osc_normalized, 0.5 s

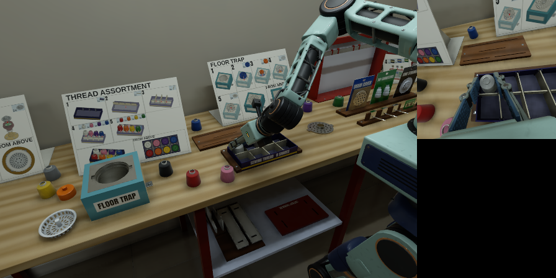R 447 300 862, 71 13 -69, 18 -98 0, 40. Base. Camera -217 626 1339, 81 -26 -52, -35 -93 -8

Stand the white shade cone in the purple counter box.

[0.000, 0.000, -0.002, -0.005, 0.001, -0.001, 0.28, 0.000, 0.000, 0.000]
